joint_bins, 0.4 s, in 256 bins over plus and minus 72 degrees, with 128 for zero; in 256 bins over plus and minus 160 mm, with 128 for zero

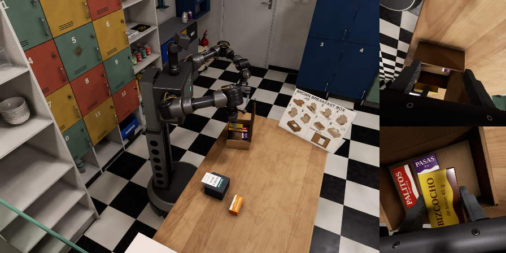R joints 106 -2 -111 111 -70 -6 26, 465 -12 123, 26 -1 -97, -7 -100 0, 54. L joints 97 57 -105 110 -50 21 58, 487 249 144, 0 -58 -81, 100 1 0, 70. Torso joints 760. Base. Camera 474 -1444 1305, -18 75 -64, 98 20 -3

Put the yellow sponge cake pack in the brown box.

125 122 128 122 128 126 122 120 128 128 128 128 128 128 128 163 129 128 128 128
